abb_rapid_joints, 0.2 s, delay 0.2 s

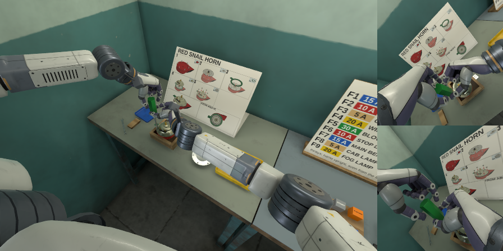R joints 55 -13 -84 61 -10 -23 146, 539 365 165, -3 95 -31, 100 3 0, 12, tips 15 27 124, 15 63 125, 7 45 63, -10 42 56, -22 41 51. L joints 111 77 -121 108 83 -43 14, 538 368 206, 0 0 -100, -94 33 0, 24, tips 15 -20 124, 15 -74 126, 7 -43 75, -10 -40 66, -21 -39 59. Torso joints 776. Base. Head 24 48. Camera 122 32 646, 61 27 -74, 41 -91 0
T_ROB_R: MoveAbsJ [54.8,-13.0,-84.2,61.3,-10.0,-22.5,146.0], vmax, fine, tool0;
T_ROB_R: g_MoveTo 11.9;
T_ROB_R: Set_thumb [14.8,26.9,124.4];
T_ROB_R: Set_index [15.4,62.8,125.1];
T_ROB_R: Set_middle [6.8,44.7,63.2];
T_ROB_R: Set_ring [-10.0,42.4,56.0];
T_ROB_R: Set_little [-21.7,41.4,51.0];
T_ROB_L: MoveAbsJ [111.2,76.9,-120.5,107.6,82.7,-43.2,14.4], vmax, fine, tool0;
T_ROB_L: g_MoveTo 23.9;
T_ROB_L: Set_thumb [15.2,-19.5,124.3];
T_ROB_L: Set_index [15.2,-73.5,125.8];
T_ROB_L: Set_middle [6.5,-43.3,74.6];
T_ROB_L: Set_ring [-9.8,-39.8,66.1];
T_ROB_L: Set_little [-21.3,-38.9,59.3];
Set_torso [776.3];
Set_base [0.0,0.0,0.0];
Set_head [24.0,48.0];

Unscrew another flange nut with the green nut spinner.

T_ROB_R: MoveAbsJ [55.2,-12.9,-84.3,61.7,-9.4,-22.9,145.9], vmax, fine, tool0;
T_ROB_R: g_MoveTo 0.0;
T_ROB_R: Set_thumb [15.8,39.5,121.4];
T_ROB_R: Set_index [17.3,50.2,121.3];
T_ROB_R: Set_middle [6.7,44.5,63.4];
T_ROB_R: Set_ring [-10.1,42.0,56.5];
T_ROB_R: Set_little [-21.1,41.0,51.6];
T_ROB_L: MoveAbsJ [108.4,72.4,-118.5,93.3,121.2,-50.6,-46.9], vmax, fine, tool0;
T_ROB_L: g_MoveTo 23.8;
T_ROB_L: Set_thumb [15.5,-19.9,124.3];
T_ROB_L: Set_index [15.1,-73.3,125.8];
T_ROB_L: Set_middle [6.4,-44.1,74.3];
T_ROB_L: Set_ring [-9.8,-39.7,66.1];
T_ROB_L: Set_little [-21.1,-39.0,59.3];
Set_torso [773.5];
Set_head [23.9,48.0];
